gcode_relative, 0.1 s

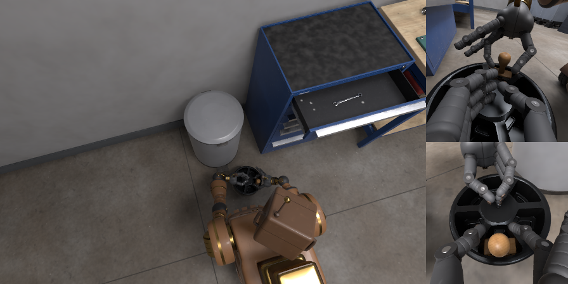R 391 -157 165, 33 67 -67, 89 -45 0, 38, tips 0 -28 145, 23 102 130, 0 27 147, -23 103 129. L 423 -91 165, -26 -92 -30, -97 25 6, 0, tips 0 10 145, 23 -8 147, 0 -8 146, -23 -9 147. Camera 101 205 1975, 36 -7 -93, -27 -96 -3

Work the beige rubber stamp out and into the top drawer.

T1 G91 G1 X-0.8 Y-2.9 Z-1.6 A0.0 B0.0 C-0.7 S35.6
